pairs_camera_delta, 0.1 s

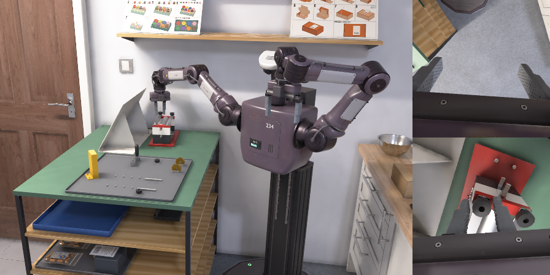R -266 -145 2364, -1 95 32, 94 -10 32, 33. L 268 -76 1446, -1 94 33, 72 24 -66, 110. Base. Camera 779, 2 -95 -33

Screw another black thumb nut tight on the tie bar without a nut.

R: position x=+0 y=+0 z=+0 rotation rx=+0.0 ry=+0.5 rz=+0.1 grip=-33 | L: position x=+0 y=+0 z=+0 rotation rx=-0.1 ry=+0.0 rz=+0.0 | base forward=+0 left=+0 turn_left=+0.0
